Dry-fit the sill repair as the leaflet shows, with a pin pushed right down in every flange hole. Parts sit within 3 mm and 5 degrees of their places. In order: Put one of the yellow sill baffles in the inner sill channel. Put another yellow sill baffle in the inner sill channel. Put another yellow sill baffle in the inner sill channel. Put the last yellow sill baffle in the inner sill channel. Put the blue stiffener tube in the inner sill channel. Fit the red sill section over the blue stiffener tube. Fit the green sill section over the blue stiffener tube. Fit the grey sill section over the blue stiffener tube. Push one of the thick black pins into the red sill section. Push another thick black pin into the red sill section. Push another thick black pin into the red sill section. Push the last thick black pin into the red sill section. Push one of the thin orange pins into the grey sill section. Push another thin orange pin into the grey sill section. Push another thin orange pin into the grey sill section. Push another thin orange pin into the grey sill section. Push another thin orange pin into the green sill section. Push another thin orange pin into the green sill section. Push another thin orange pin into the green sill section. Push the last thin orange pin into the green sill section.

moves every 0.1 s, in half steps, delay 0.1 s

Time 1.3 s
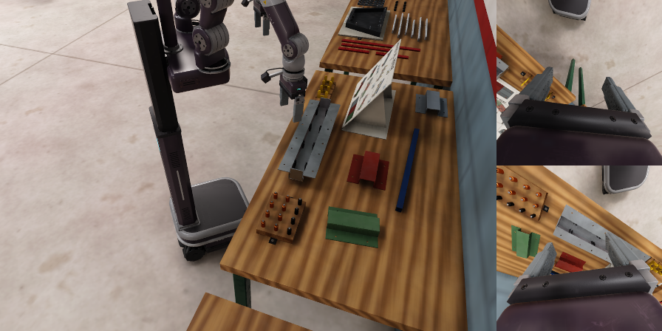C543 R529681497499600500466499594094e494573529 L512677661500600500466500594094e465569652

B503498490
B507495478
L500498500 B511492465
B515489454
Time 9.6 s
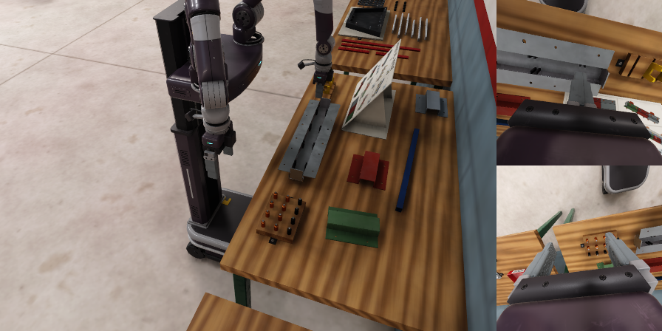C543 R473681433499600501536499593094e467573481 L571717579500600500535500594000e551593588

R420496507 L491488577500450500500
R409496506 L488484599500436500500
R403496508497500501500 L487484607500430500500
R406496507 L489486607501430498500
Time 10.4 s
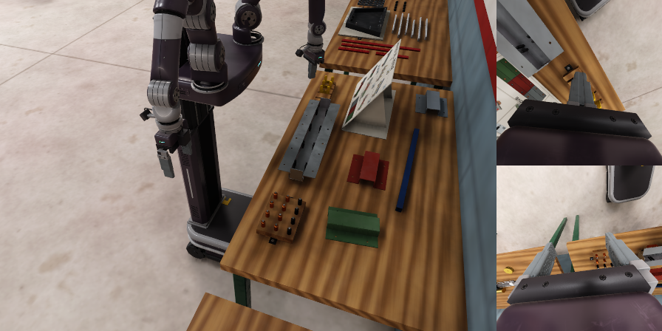C543 R442681435501600500536500593094e453573482 L567713615500600499452501588000e549588615

L458502597502428501500
L450506594502428501500
L442512589502428501500
Re500498500 L435516584502428501500e458514570
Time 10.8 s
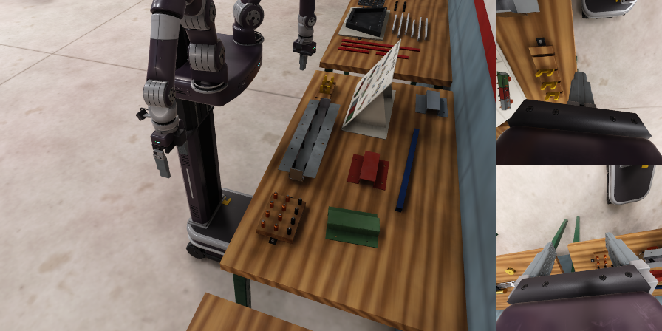C543 R441681435500600500536500593094e452573482 L558713636500600499415500552000e545587631

Re500496500 L432518582502428501500e445518565
Re500496500 L427520582503428499500e440522561
Re500496500 L429526576502430501500e442528558
Re500496500 L434534567502430501514e445534550
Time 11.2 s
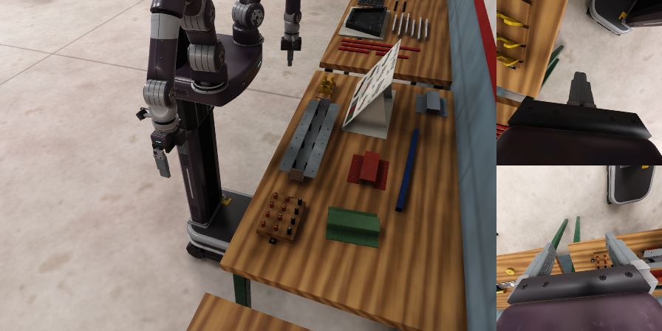C543 R440681435500600500536500593094e452572481 L544717654500600500400500501000e534591645

Re501498498 L437544555502428501500e450544542
R500500500e501498498 L442554539502428501525e454554532
Re498498499 L447566524500428500500e461566525
Re498498499 L450576511502428501524e467574526
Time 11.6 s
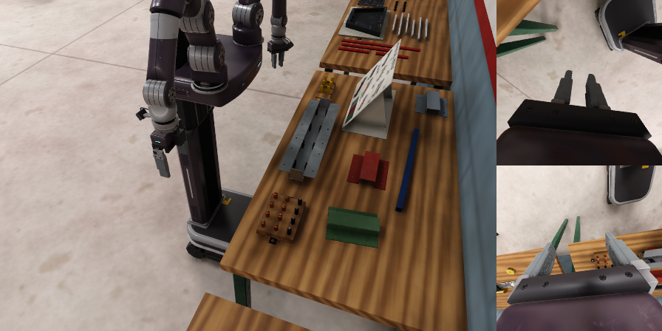C543 R440680435500600500536500593094e452572481 L530727665500600499413500451040e524600655

L454584502502430501500
Re500498500 L458586495502434501510e467584503
Re500498500 L467572493503448499500e469572490
Re500498500 L475548494503464499500e479548492
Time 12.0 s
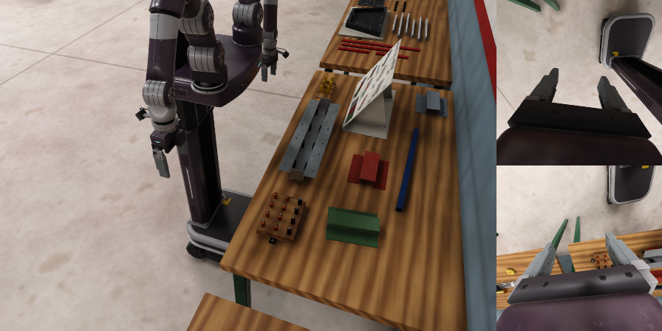C543 R440681435500600500536500593094e452572481 L520744666500600499448499414075e516617659

L489524495502480501500
hold
hold
hold
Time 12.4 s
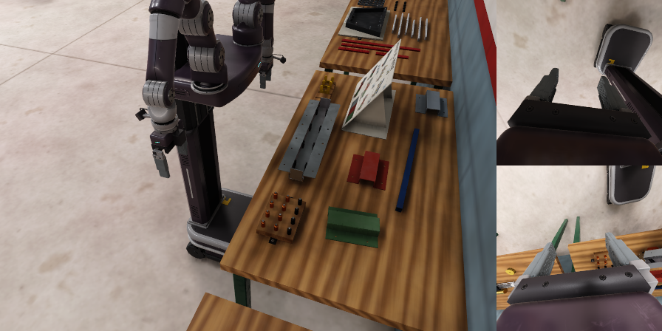C543 R440681435500600500536500593094e452572481 L517751666500600500464500407075e514624658

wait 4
L502500501
hold
hold
hold
L501500498
R500504500 L501506498
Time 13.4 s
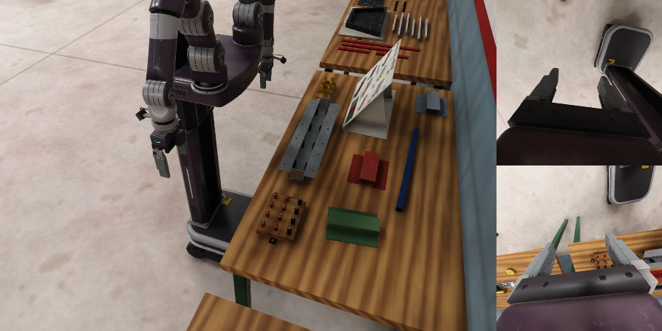C543 R440681435500600500536500593094e452572481 L517751666500600500464500407075e514624659

R502512501e500514500 L502512501e495514492
R502520501e501522503 L500518500e495520492
R500524500e501528503 L500524500e498526496
R501530498e499532502 L500532500e498532499
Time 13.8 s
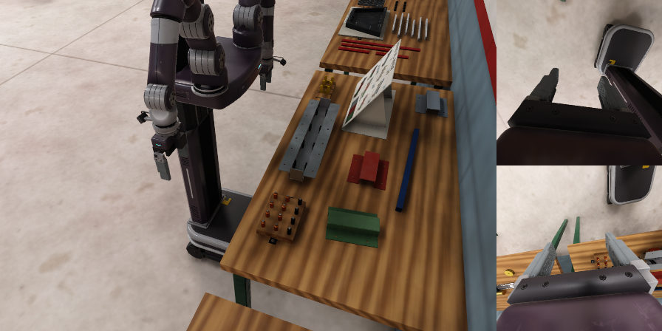C543 R440684435500600500536500593094e452574481 L517754666500600500464500407075e514627658

R503538499e500538500 L500538500e498540499
R502542501e498542499 L501542498e498544499
R500548500e498544496 L503548499e498548499
R500552500e497546493 L501552498e498552499
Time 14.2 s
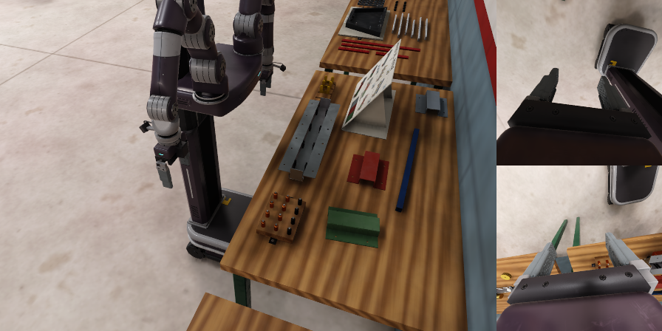C543 R440693435500600500536500593094e452582480 L517763666500600500464500407075e514635657

R500544500e499542497 L500544500e498546499
R500540500e500540500 L500540500e498542499
R500540500e500542500 L500540500e498542499
R502540501e500542500 L502540501e498542499
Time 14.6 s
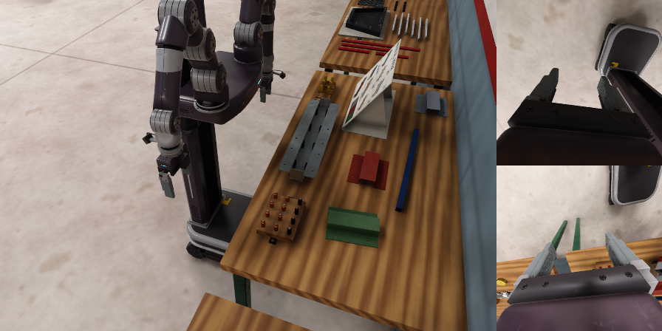C543 R440703435500600500536500593094e451592480 L517773665500600500464500407075e514645657

R503540499e500542500 L502540501e498542499
R503538499e499540502 L500538500e498540499
R500540500e499542502 L500540500e498540499
R500542500e499544502 L502544501e500544500
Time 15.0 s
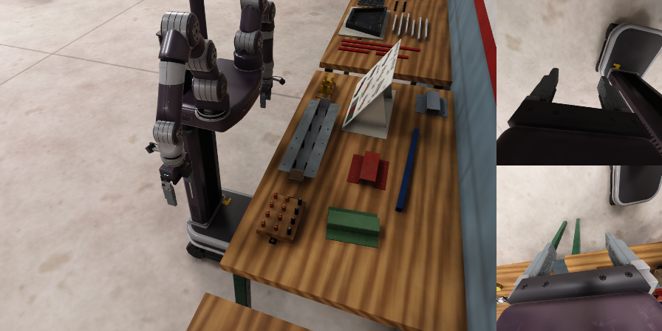C543 R440711435500600500536500593094e452601480 L517781666500600500464500407075e514654657

R500544500e500546500 L502546501e500546500
R502544501e498544499 L500544500e498546499
R502542501e498542499 L500542500e498542499
R500540500e500540500 L500540500e498540499
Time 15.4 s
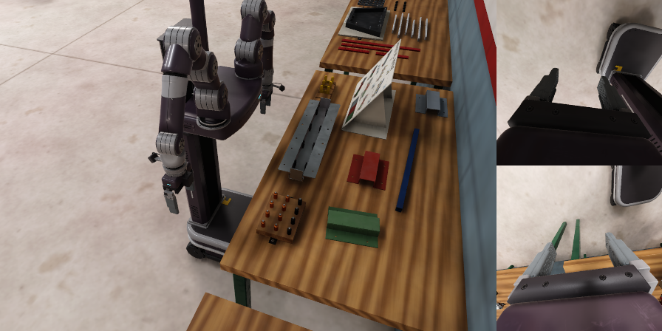C543 R440721435500600500536500593094e452610480 L517791666500600500464500407075e514664657

R500540500e499542502 L500538500e498540499
R500542500e500544500 L500542500e498542499
R501542498e500544500 L502542501e500544500
R501540498e499542502 L503540499e500540500
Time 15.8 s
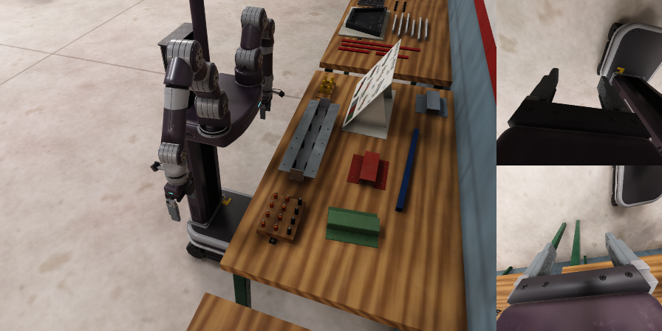C543 R440731435500600500536500593094e451622480 L517801666500600500464500407075e514675657

R502542501e500542500 L501542498e500544500
R502542501e500542500 L500542500e498544499
R502540501e499542502 L500540500e498542499
R500542500e499542502 L500542500e498542499
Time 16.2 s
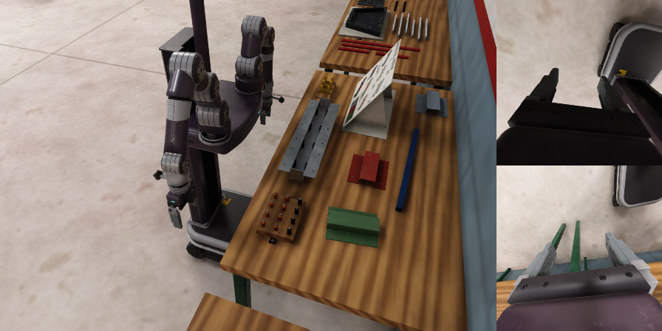C543 R440739435500600500536500593094e452628480 L517809666500600500464500407075e514682657

R500540500e499542502 L500542500e500542500
R500542500e500542500 L500542500e499542502
R500542500e498542499 L502542501e500544500
R500540500e500540500 L502540501e498540499
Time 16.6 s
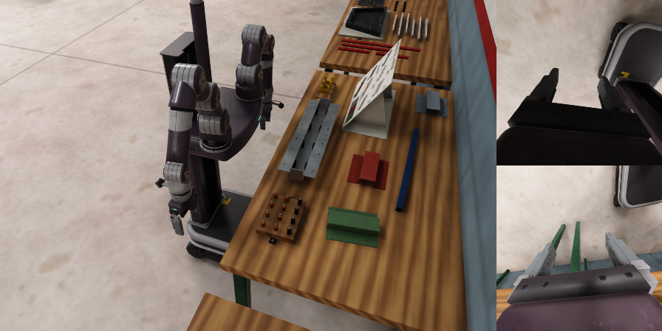C543 R440749435500600500536500593094e452638480 L517819666500600500464500407075e514691657

R502540501e500540500 L500540500e498540499
R502538501e499540502 L500538500e498538499
R500540500e500542500 L500540500e500542500
R501540498e500542500 L500540500e500542500
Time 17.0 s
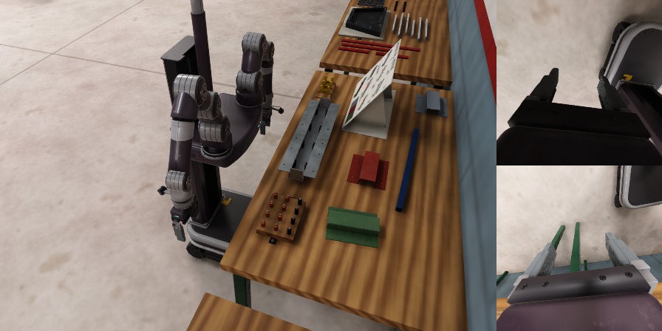C543 R440757435500600500536500593094e452646480 L517827666500600500464500407075e514700657

R501540498e500542500 L500542500e500542500
R500540500e499542502 L502542501e500542500
R500542500e499542502 L502542501e500542500
R502544501e500544500 L501542498e498542499
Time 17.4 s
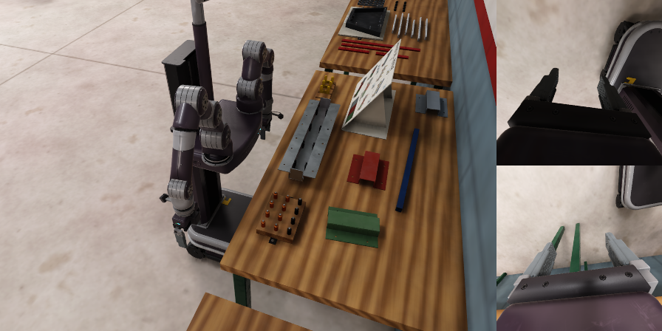C543 R440766435500600500536500593094e452656480 L517836666500600500464500407075e514709657

R502542501e500544500 L501542498e498542499
R500540500e499542502 L500540500e498540499
R500536500e501540503 L500536500e497536501
R500530500e501538506 L500532500e500532500
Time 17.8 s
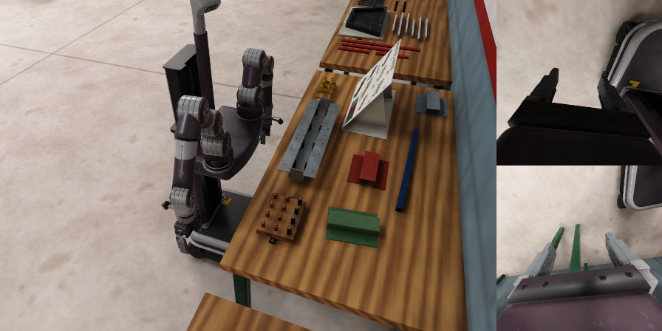C543 R440776435500600500536500593094e452667480 L517846666500600500464500407075e514720657

R500524500e501530506 L500524500e500526500
R500516500e499520502 L500518500e501518503
R500510500e498510499 L500512500e501512503
R502506501 Le499506502
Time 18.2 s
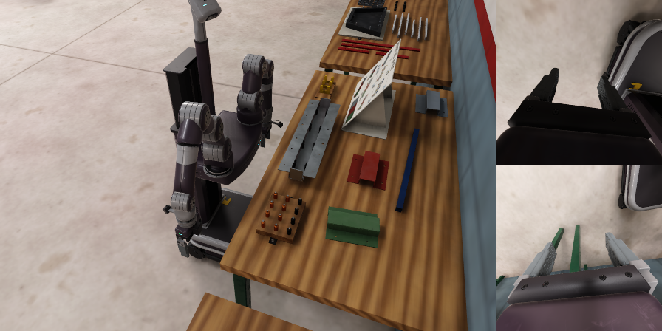C543 R440780435500600500536500593094e452671481 L517850666500600500464500407075e514724657

hold
hold
R501500498
hold
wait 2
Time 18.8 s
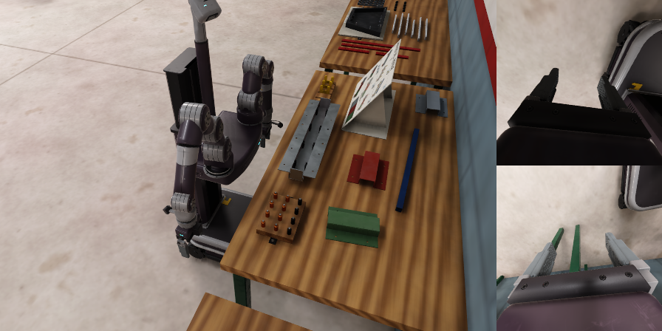C543 R440780435500600500536500593094e452672481 L517851666500600500464500407075e514724657

L502500501
hold
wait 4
L504510490
L506520483
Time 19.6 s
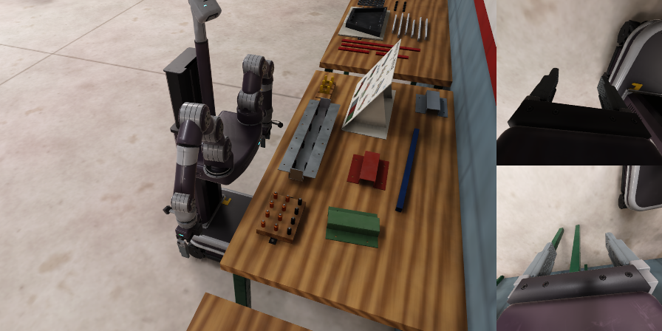C543 R440780435500600500536500593094e452672481 L517851666500600500464500407075e514724657

L507524478
L507522478
L506522480
L507522481e511520497
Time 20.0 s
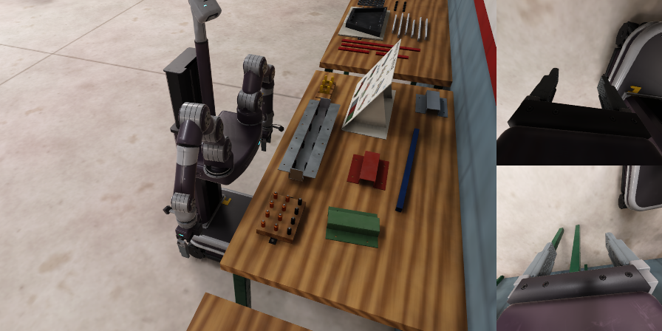C543 R440780435500600500536500593094e452672481 L519855661500600500464500407075e515729653

Re501500503 L508522479499500497500e515520507
Re500498500 L508534465e522532509
Re499496497 L507556440e541554514
Re499498497 L503570424e553572517
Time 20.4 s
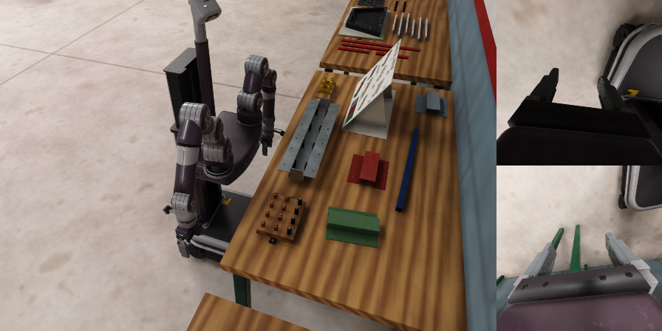C543 R440780435500600500536500593094e452672481 L520861656498600498464498407075e518734651

Re500500496 L511580408e560590502
Re501500498 L500572410e544586476
L483562426
L473558431500500500500
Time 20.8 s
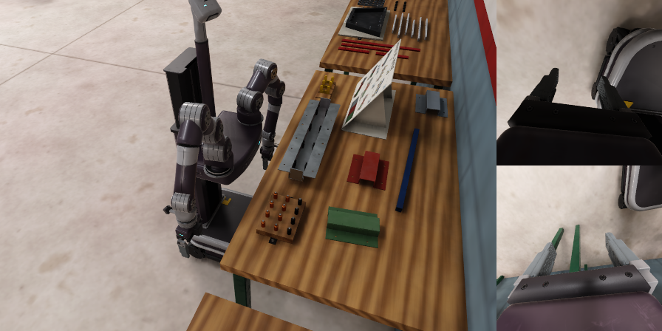C543 R440780435500600500536500593094e452671480 L520876640500600500464500407075e529751651

L461552438502500504500
L450548445503500507500
L439544454504500509500
L432540462504500509500
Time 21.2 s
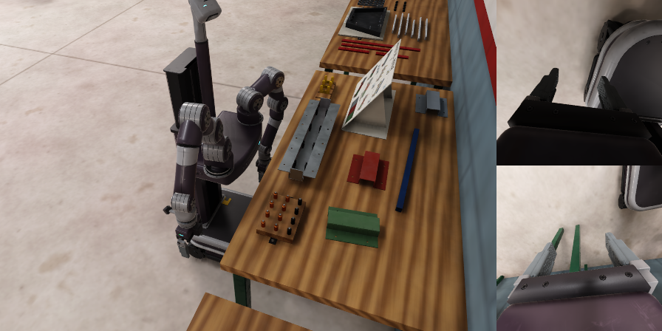C543 R440781435500600500536500593094e452671480 L512889626497600501464500407075e531765640

L430534465504500509500
L429530467504500509500
L429526467504500509500
L430524465504500509500e473538464
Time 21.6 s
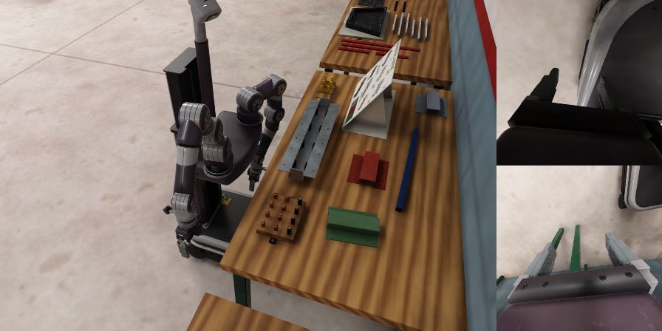C543 R440781435500600500536500593094e452671480 L497897618490599504464500407075e526777635

Re501502503 L429518467504500509500e482536453
Re500498500 L428514469504500509500e477536469
Re499496497 L429510467504500509500e472538485
Re499498497 L429508467504500509500e475542491
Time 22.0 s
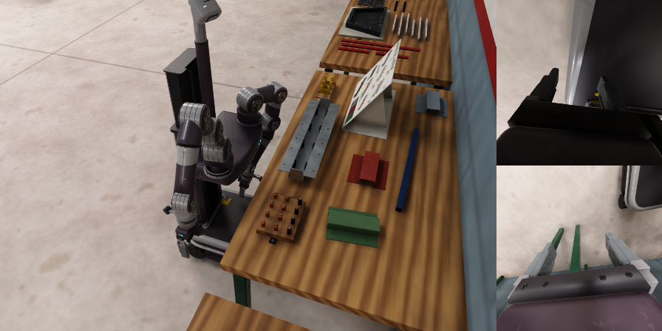C543 R440781435500600500536500593094e452672481 L481901610483598506464500407075e520785628

Re499500497 L429504467504500509500e480542490
Re500498500 L430500465504500509500e480540487
L430496465504500509500e471532482
Re501500503 L444496472502500508500e475520484
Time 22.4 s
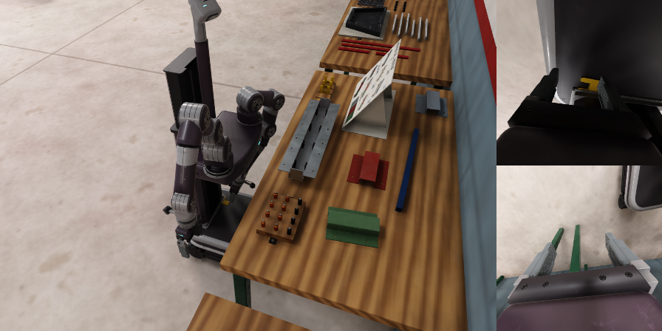C543 R440781435500600500536500593094e452671480 L466903603477597509464500407075e515794625

L472496487
L494498498
hold
hold
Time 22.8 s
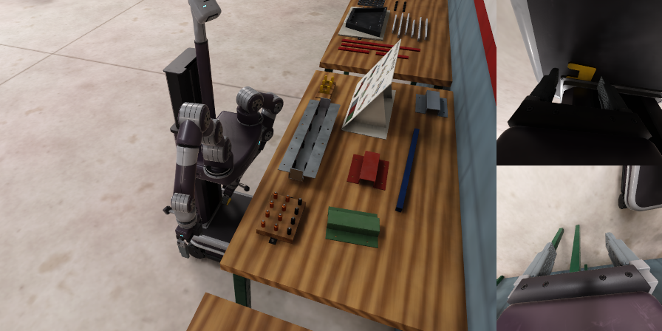C543 R440781435500600500536500593094e452671480 L458902599473596510464500407075e512796623

hold
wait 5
L499508497502504501497
L498518496502508501496
L498520496502506501500
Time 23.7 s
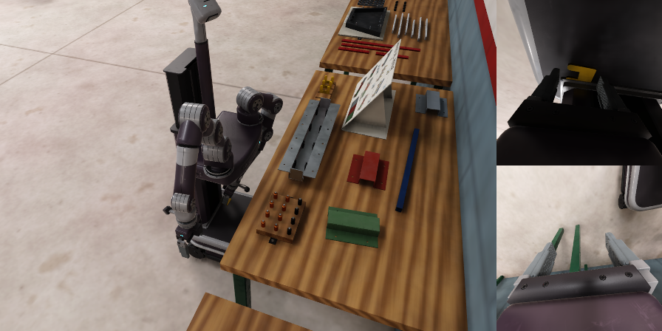C543 R440781435500600500536500593094e452671480 L458904599473596512461500408071e510798622

L498516499500502500497
L500508500
hold
hold
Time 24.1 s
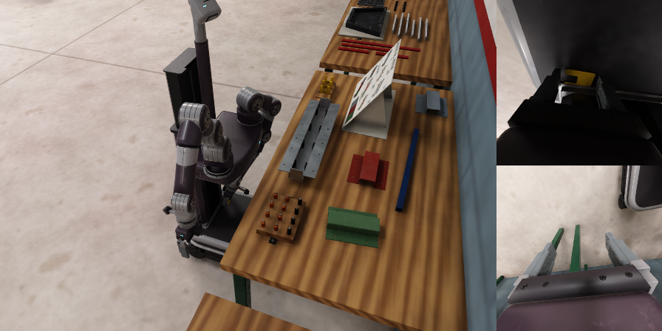C543 R440781435500600500536500593094e452671480 L458906599473596512461500408068e509799621

L502500501500500500497
L502500501500500500496
hold
hold
L500498500500500500497
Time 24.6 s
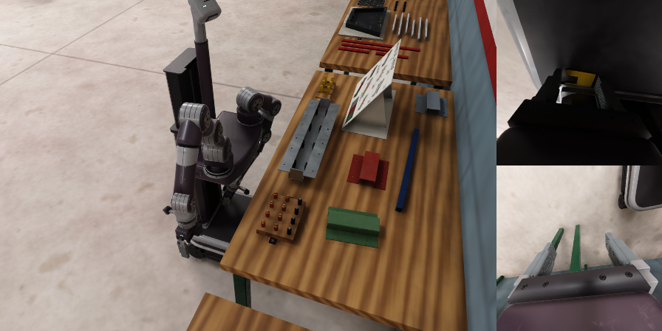C543 R440781435500600500536500593094e452671480 L458906599473596512461500408064e509799621

L500498500500500500496
hold
L499500502500500500497
hold
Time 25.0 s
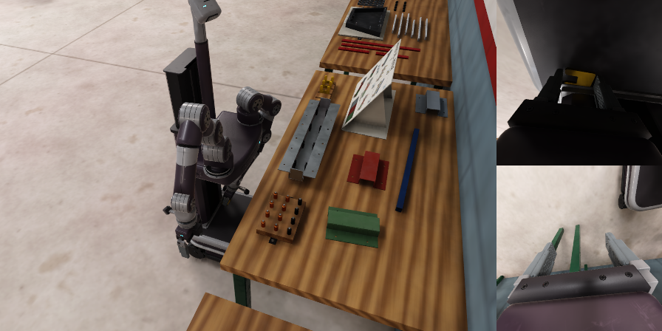C543 R440781435500600500536500593094e452671480 L458906599473596512461501408060e509799621

L500500500500500500497
hold
hold
hold
